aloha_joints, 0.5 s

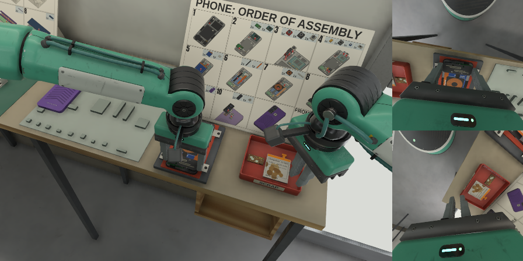R joints 127 82 -112 129 -77 98 -66, 401 -393 110, 0 0 -100, 92 39 0, 13. L joints 108 -5 -106 88 109 -74 71, 480 -165 32, 0 0 -100, 30 95 0, 72. Torso joints 527. Camera 97 -178 594, 64 -2 -77, 2 -100 5
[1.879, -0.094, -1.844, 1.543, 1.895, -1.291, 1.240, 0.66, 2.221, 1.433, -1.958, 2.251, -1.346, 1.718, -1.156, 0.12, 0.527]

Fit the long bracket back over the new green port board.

[1.858, -0.100, -1.857, 1.537, 1.879, -1.279, 1.241, 0.57, 2.219, 1.431, -1.959, 2.244, -1.347, 1.716, -1.161, 0.12, 0.527]
